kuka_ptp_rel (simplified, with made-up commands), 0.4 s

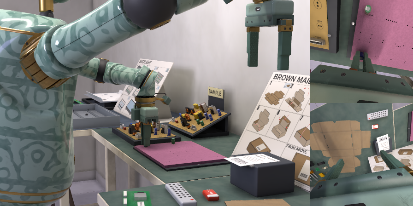R joints 139 58 -109 78 -126 138 147, 507 -425 323, 0 0 -100, 0 100 0, 110. L joints 82 45 -85 122 109 -109 -64, 411 171 31, 0 0 -100, 9 -100 0, 11. Torso joints 266. Base. Camera 26 -1262 374, 28 95 -14, 96 -28 0

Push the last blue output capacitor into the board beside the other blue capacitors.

R: PTP_REL {A1 0.05, A2 0.04, A3 0.00, A4 0.09, A5 -0.01, A6 0.03, A7 0.03}
L: PTP_REL {A1 0.80, A2 0.28, A3 0.08, A4 0.39, A5 1.01, A6 -0.38, A7 0.28}
L: GRIP(0.0)
